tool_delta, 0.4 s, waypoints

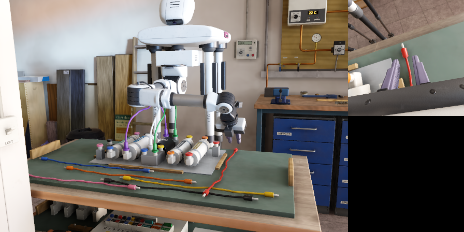R 245 351 1292, 26 79 55, 90 0 -43, 26. Base. Camera 429, 0 18 98, 100 2 0

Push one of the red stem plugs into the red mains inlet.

R496496557501501499500
